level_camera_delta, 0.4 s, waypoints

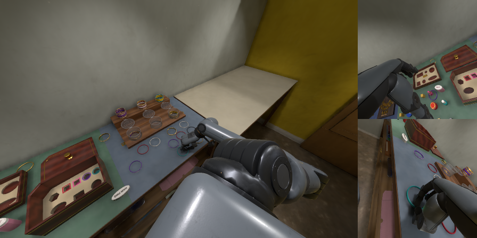R 51 627 400, -1 100 0, -100 -1 -3, 0, tips 17 38 107, 24 52 108, 6 44 66, -13 41 58. L -554 247 -18, 0 100 0, 81 0 -59, 96, tips 17 13 122, 29 -106 123, 6 -107 125, -18 -107 121. Base. Head -54 43. Camera 630, 0 68 73, 100 0 0

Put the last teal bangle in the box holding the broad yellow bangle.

R487445556500512492500t501505498i500496497m500501498r500501499 L500500500 B500500500
